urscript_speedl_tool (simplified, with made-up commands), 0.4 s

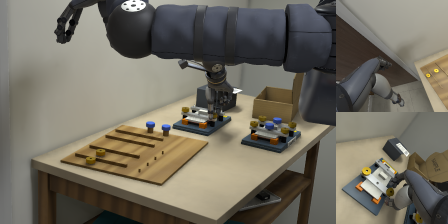R 178 519 1732, 1 100 0, 33 0 94, 36, tips 15 21 124, 23 72 126, 6 73 125, -10 41 66, -21 39 59. L -164 221 1255, 0 100 0, 95 0 -30, 96, tips 15 12 123, 21 -106 124, 4 -106 125, -13 -107 122, -28 -104 102. Base. Camera 578, 2 29 96, 100 -6 0

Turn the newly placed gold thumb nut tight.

right: speedl(in_tool([0.000, 0.000, 0.000, 0.00, 0.00, 0.00]), a=5)
right: rq_move(197)
right: set_thumb([-0.002, 0.020, 0.000])
right: set_index([0.000, -0.026, 0.000])
right: set_middle([0.000, -0.017, 0.000])
right: set_ring([0.000, 0.000, 0.000])
right: set_little([0.000, 0.000, 0.000])
left: speedl(in_tool([0.000, 0.000, 0.000, 0.00, 0.00, 0.00]), a=5)
left: rq_move(0)
left: set_thumb([0.000, 0.000, 0.000])
left: set_index([0.000, 0.000, 0.000])
left: set_middle([0.000, 0.000, 0.000])
left: set_ring([0.000, 0.000, 0.000])
left: set_little([0.000, 0.000, 0.000])
set_base([0.000, 0.000, 0.000])
